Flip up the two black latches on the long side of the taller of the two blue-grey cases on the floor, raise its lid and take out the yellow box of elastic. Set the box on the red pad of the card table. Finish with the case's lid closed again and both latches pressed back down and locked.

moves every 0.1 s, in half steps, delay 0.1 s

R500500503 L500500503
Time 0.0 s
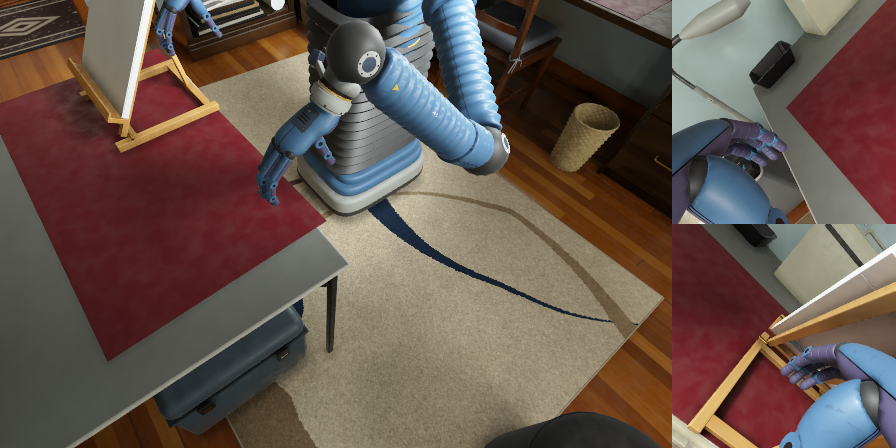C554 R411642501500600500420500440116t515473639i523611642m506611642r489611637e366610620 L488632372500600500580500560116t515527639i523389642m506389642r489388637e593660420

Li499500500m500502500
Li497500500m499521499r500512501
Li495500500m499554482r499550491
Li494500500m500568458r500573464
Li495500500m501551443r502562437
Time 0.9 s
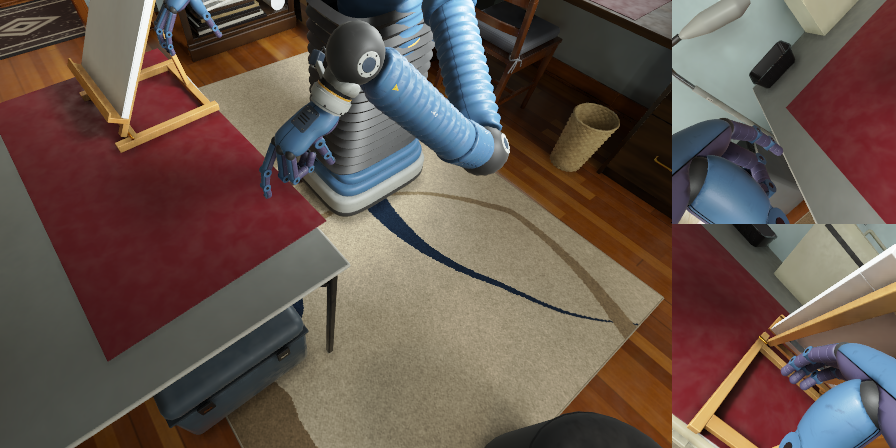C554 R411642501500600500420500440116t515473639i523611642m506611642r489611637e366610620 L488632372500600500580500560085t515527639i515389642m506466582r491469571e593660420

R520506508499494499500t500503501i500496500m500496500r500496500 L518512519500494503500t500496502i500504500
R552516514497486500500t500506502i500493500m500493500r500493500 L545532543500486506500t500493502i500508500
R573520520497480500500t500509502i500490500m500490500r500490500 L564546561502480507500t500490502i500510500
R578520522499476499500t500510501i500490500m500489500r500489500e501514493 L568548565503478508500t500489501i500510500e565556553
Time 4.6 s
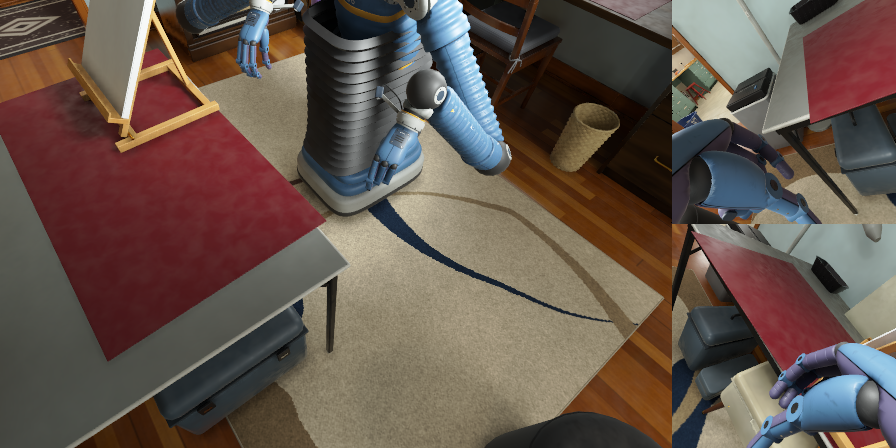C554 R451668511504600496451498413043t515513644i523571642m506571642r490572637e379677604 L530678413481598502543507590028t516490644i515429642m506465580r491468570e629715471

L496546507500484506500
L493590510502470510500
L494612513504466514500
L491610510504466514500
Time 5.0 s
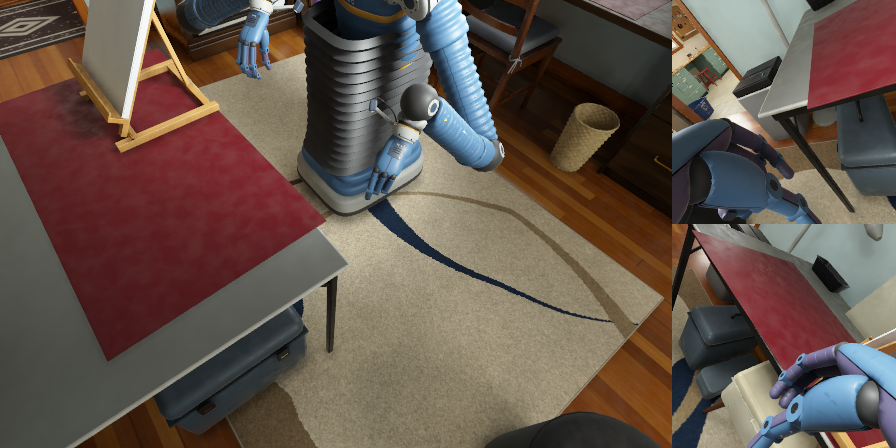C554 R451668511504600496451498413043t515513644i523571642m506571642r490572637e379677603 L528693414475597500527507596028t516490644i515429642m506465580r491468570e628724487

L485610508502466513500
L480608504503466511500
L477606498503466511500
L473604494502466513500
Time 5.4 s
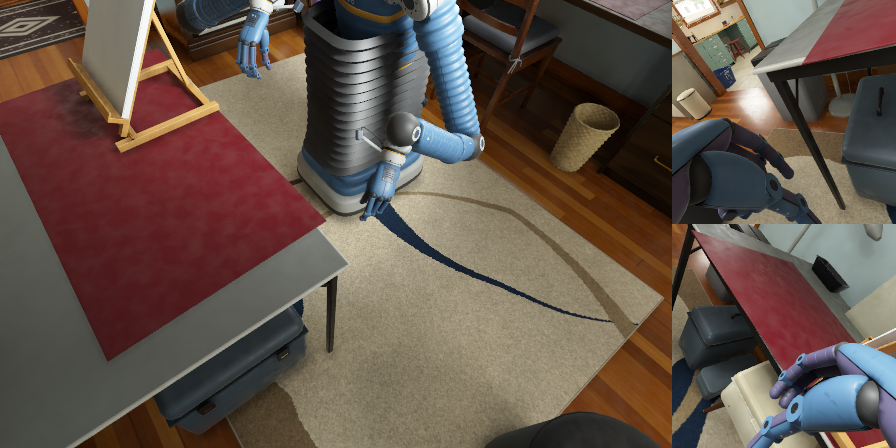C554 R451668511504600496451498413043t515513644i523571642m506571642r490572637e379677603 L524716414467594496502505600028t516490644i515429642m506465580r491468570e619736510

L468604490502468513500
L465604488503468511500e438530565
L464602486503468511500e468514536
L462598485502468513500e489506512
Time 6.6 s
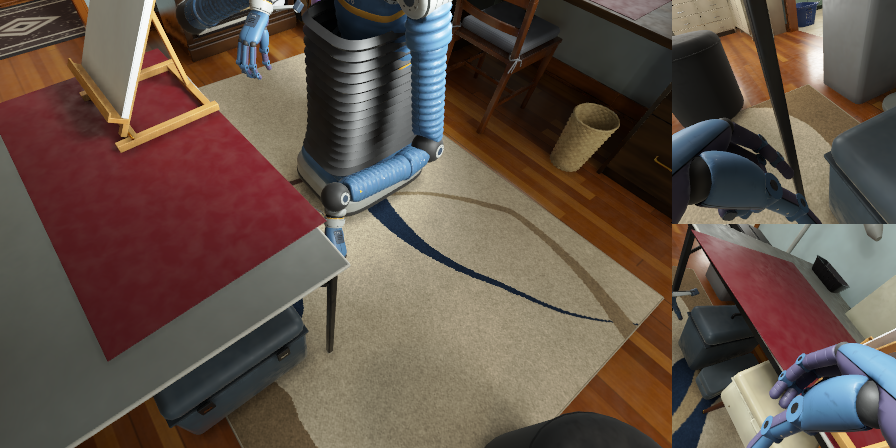C554 R451668510504600496451498413043t515513644i523571642m506571642r490572637e379677603 L489767394454585476443491581028t516490644i515429642m506465580r491468570e588745510

L424526444500488503500e414502446
L421518442500492503500e408498449
L421510442500494503500e411492446
L423506439e416486443
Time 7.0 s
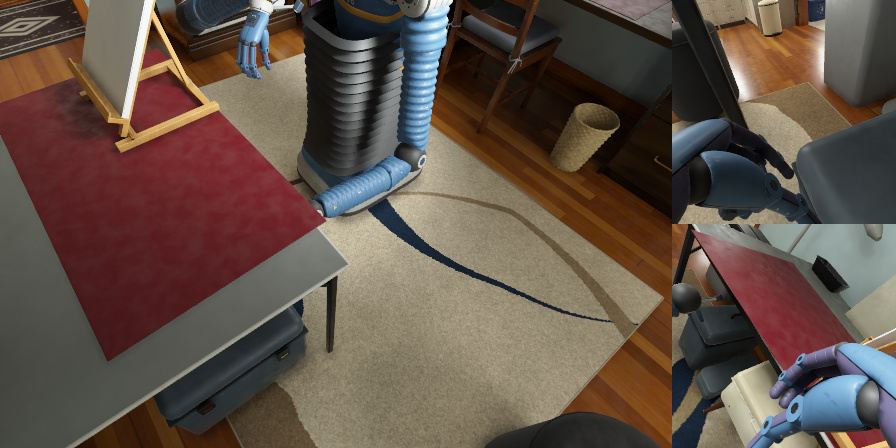C554 R451668510504600496451498413043t515513644i523571642m506571642r490572637e379677603 L472771382454585474437490577028t516490644i515429642m506465580r491468570e570745499

L423502439e418482442
L423502439e418476442
L423502439e419472443
L429500441e425470446
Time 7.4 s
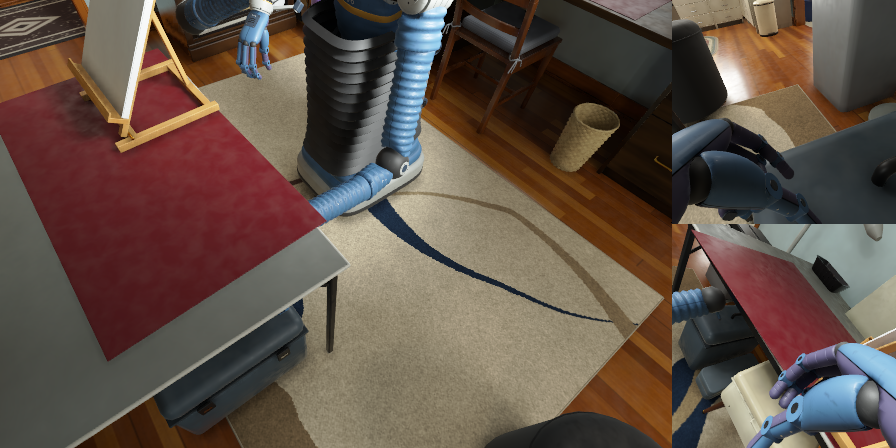C554 R451668510504600496451498413043t515513644i523571642m506571642r490572637e379677603 L455772368454585473437490577028t516490644i515429642m506465580r491468570e553740487

L456500465
L485498489
hold
hold
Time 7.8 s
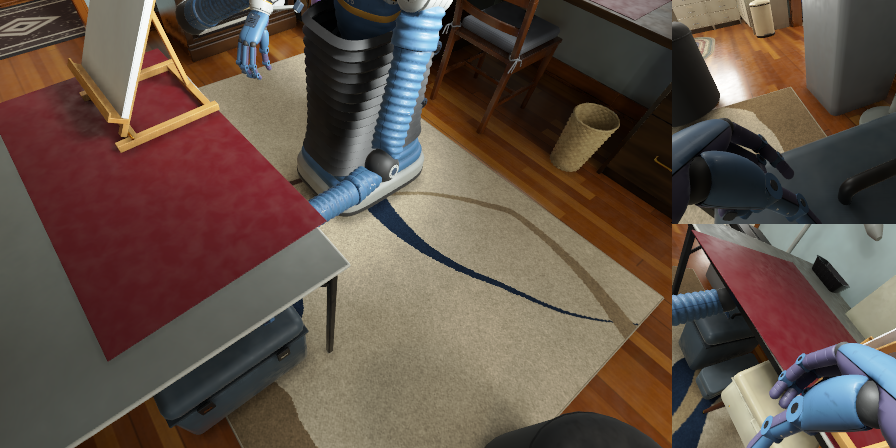C554 R451668511504600496451498413043t515513644i523571642m506571642r490572637e379677603 L449772363454584473437490577028t516490644i515429642m506465580r491468570e547738483

L472500486501498501500t499498500i500502500
L446500470t499495500i500505500
L440500465501498501500i500505500e448464447
L452508467501498501500t499495500i500505500e467464441
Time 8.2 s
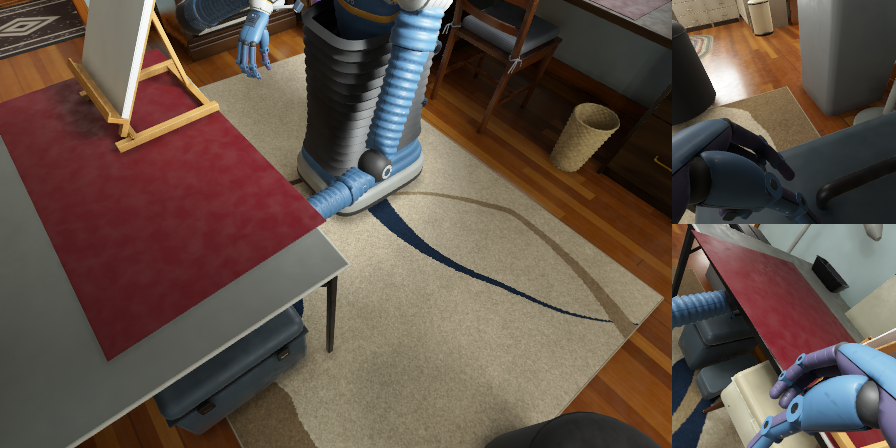C554 R451668510504600496451498413043t515513644i523571642m506571642r490572637e379677603 L440772358453584474436488576023t516487644i515433642m506465580r491468570e539734477

L457510467501498501500t499495500e465466449
L458514472501498501500t499497500i500503499m500501500e453470466
L463514475t498495501i500504499m500501497r500500497e453472474
L471516479t499497500i499500500m500501500r500501500
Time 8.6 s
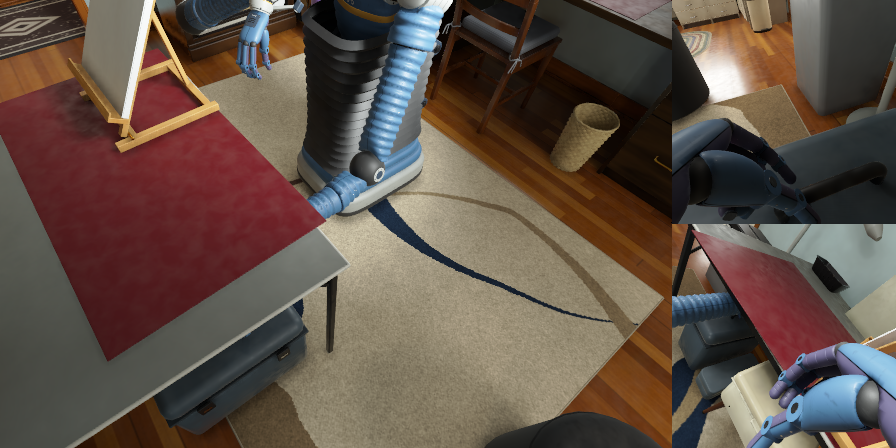C554 R451668511504600496451498413043t515513644i523571642m506571642r490572637e379677603 L432775352453584474435487575018t516484645i515437642m506464580r491468570e531727469

L484512488t499497500i500502500r500500499
Lt499497500i500502500m501501498r500499498
Lm501500496r500499497
Li500502499r500499496
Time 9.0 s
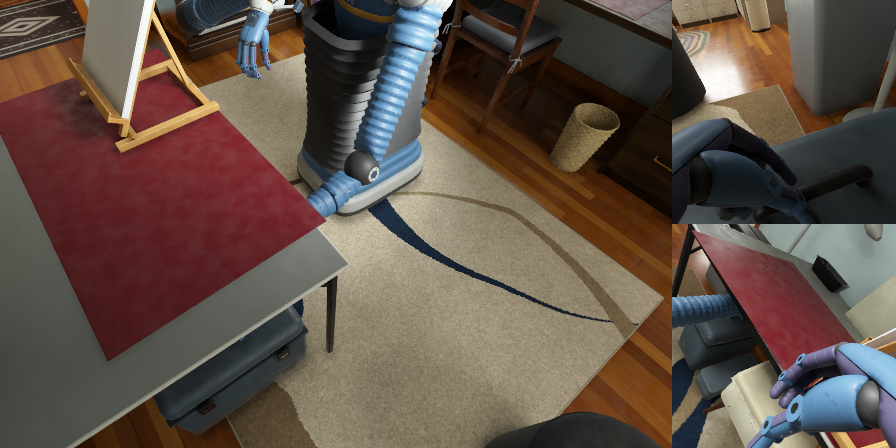C554 R451668511504600496451498413043t515513644i523571642m506571642r490572637e379677603 L429776350453584474435487575018t516484645i515439642m506464579r491468567e528726468

Lt499501500i500500501m500501502r500501503
Li500503501
hold
Lt498501500i500506500
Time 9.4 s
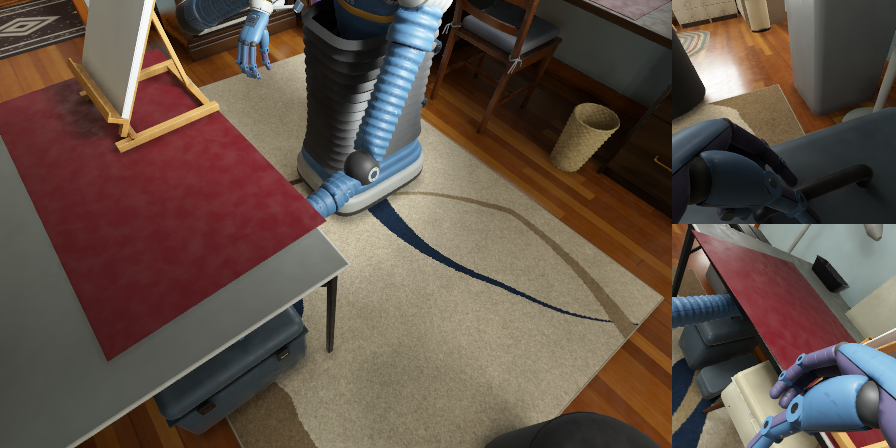C554 R451668511504600496451498413043t515513644i523571642m506571642r490572637e379677603 L429776350453584474435487575018t516486645i515441643m506465580r491469570e528726468

Li500506500
Li500506500
Lt499501499i500506499m500501500
Li500506499
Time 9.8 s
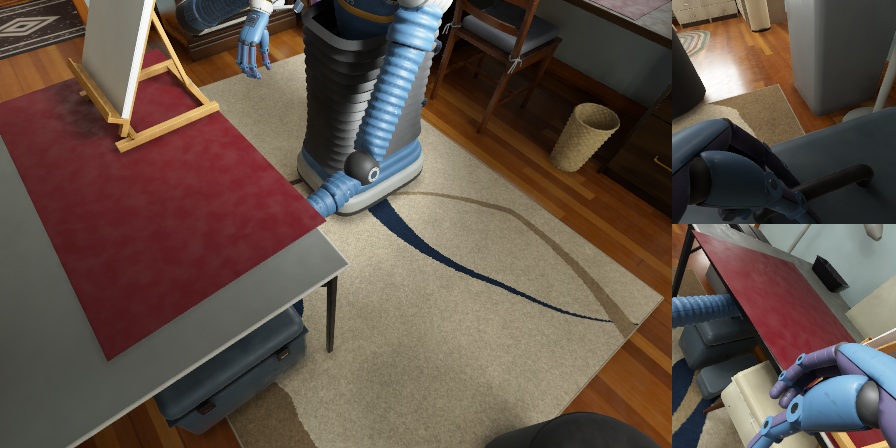C554 R451668511504600496451498413043t515513644i523571642m506571642r490572637e379677603 L429777350453584474435487575016t516487644i515447643m506465580r491469570e528726468

Li500506500
Lt498500500
Lt498499500i500500499
Lt499492501i501505497m500500499r500500499
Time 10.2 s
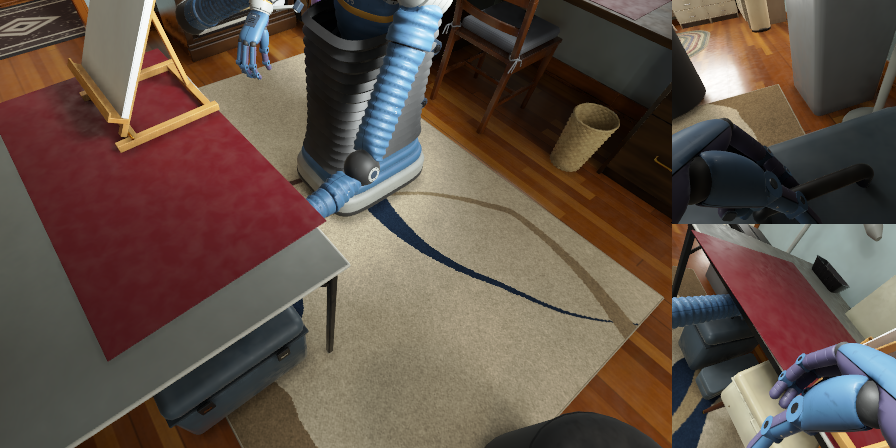C554 R451668511504600496451498413043t515513644i523571642m506571642r490572637e379677603 L429777350453584474435487575013t516487644i516453641m506465580r491469570e528726468

Lm500500497r500499497
Lt499491501i501506498m500500496r500500496
Lt499492500i501507497r500500496
Lt499491500i501508496m501500496r500499496
Lt499490501i501510496m501500496r500499496
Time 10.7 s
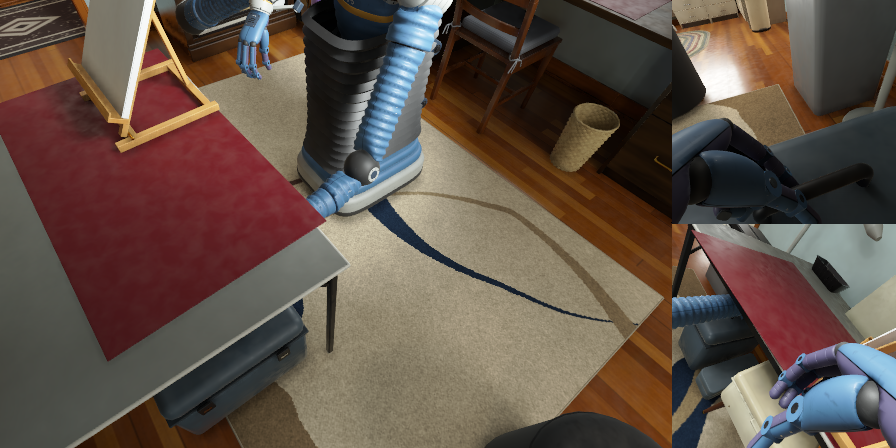C554 R451668511504600496451498413043t515513644i523571642m506571642r490572637e379677603 L429777350453584474435487575010t517484645i516454641m506464578r491468565e528726468

R504502498e496492499 L503500503t498489500i501511495
R524512473497496500500e486460482 L514496515t498488501m500500496r500499498
R543522447497490500500e480434463 L530494530503498500500t498487500i502513494
R549526439496486499500e492454455 L543494545t498488500i503516492m500500496
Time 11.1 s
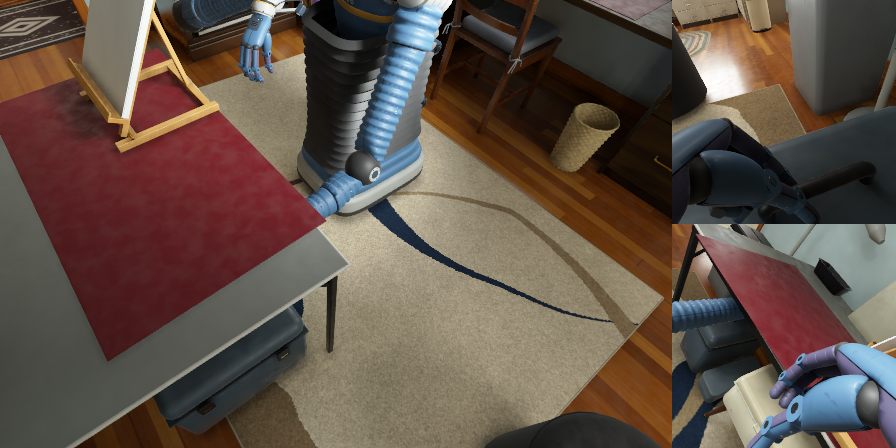C554 R456670505504600495454497411044t515513644i523571642m506571642r490572637e377670598 L432776353454585474435487574006t517480646i515453642m506464575r491467562e531728470

R550528445493484499500e509496460 L550492556503498500500t497489500i503518491m500500496
R550532454491480498500e518522471 L556492564503498497500t497490500i503520490
R546534461490478499500 L562492569503498497500t499486500i503519490
R542536471487474499500 L566492567503498497500t500484500i503520490
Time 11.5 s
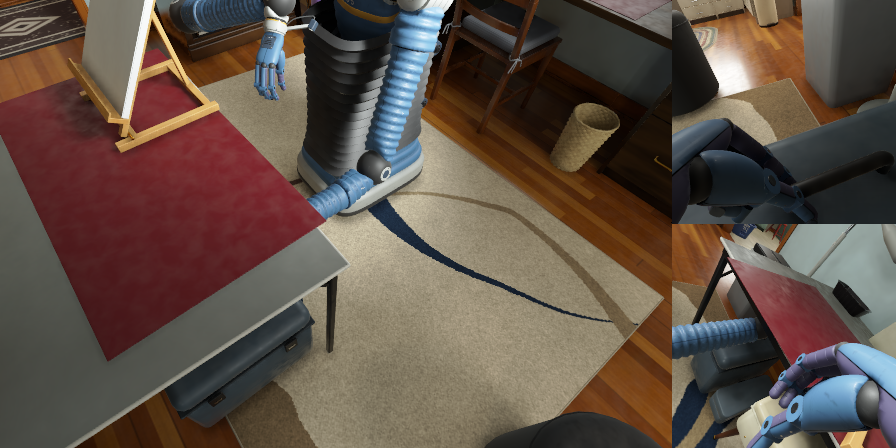C554 R466677493505599491467493406044t515513644i523571642m506571642r490572637e379671591 L443776365455586475433486573005t517477646i517452643m506463573r491467562e543736479

R540540480486470498500e519550520 L571492567504498496500t500484499i502522488m501501497e567528545
R538544488486468498500e519556533 L577494567504498496500e572526543
R536544490486466498500 L580492564504500496500t499483499i499525486r500499499e573522544
R535544491486464498500 L584496565504500496500t502481499i505525486m500501497e575520546
